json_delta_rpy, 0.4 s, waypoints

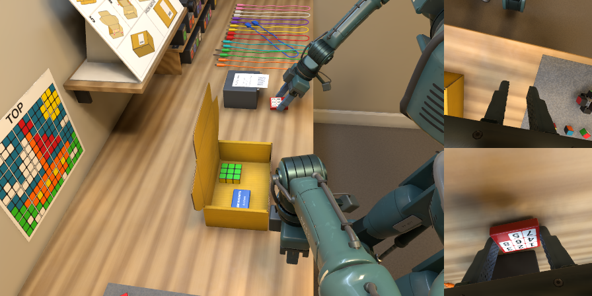R 400 -419 799, 53 7 -85, -13 99 0, 57. L 336 203 921, -1 0 -100, -1 100 0, 26. Base. Camera 359 587 1553, 18 -70 -69, -98 -18 -6

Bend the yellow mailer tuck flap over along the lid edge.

{"right": {"position": {"x": -39.7, "y": 2.7, "z": 68.8}, "rotation": {"roll": -0.1, "pitch": 0.2, "yaw": 0.0}, "grip": 0.46}, "left": {"position": {"x": -0.2, "y": 0.1, "z": 0.2}}, "base": {"forward": 0.0, "left": -0.2, "turn_left": 0.0}}
